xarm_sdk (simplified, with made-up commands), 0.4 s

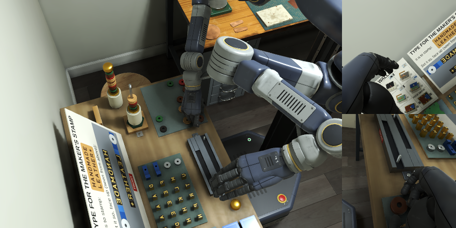R 304 -94 827, -23 16 -96, 59 81 -1, 24, tips 17 20 107, 17 74 107, 6 43 75, -10 40 66, -21 39 59. L 420 320 1261, 25 -4 -97, -95 16 -26, 96, tips 15 12 123, 21 -106 124, 4 -106 125, -13 -107 122, -28 -104 102. Base. Camera 669 549 2022, -19 -50 -85, -94 35 0
right.set_servo_cartesian([303.5, -94.0, 826.7, -179.6, -16.3, 143.9])
right.set_gripper_position(209)
right.move_thumb(16.5, 19.9, 106.5)
right.move_index(16.6, 73.6, 107.4)
right.move_middle(6.3, 43.4, 74.6)
right.move_ring(-9.9, 40.1, 66.4)
right.move_little(-21.0, 38.7, 59.3)
left.set_servo_cartesian([420.5, 319.5, 1260.8, -165.2, 0.0, -99.8])
left.set_gripper_position(850)
left.move_thumb(15.0, 12.0, 123.1)
left.move_index(21.1, -105.7, 124.2)
left.move_middle(4.0, -106.2, 125.3)
left.move_ring(-12.5, -106.9, 121.5)
left.move_little(-28.1, -104.4, 102.2)
base.move(0.0, 0.0, 0.0)

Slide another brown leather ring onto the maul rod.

right.set_servo_cartesian([303.1, -93.4, 819.8, -179.7, -16.0, 143.9])
right.set_gripper_position(199)
right.move_thumb(16.6, 21.9, 106.5)
right.move_index(16.6, 71.6, 107.5)
right.move_middle(5.5, 43.4, 74.1)
right.move_ring(-10.0, 40.1, 66.6)
right.move_little(-21.5, 38.7, 59.0)
left.set_servo_cartesian([420.5, 319.5, 1260.7, -165.2, 0.0, -99.8])
base.move(-0.1, 0.1, 0.0)
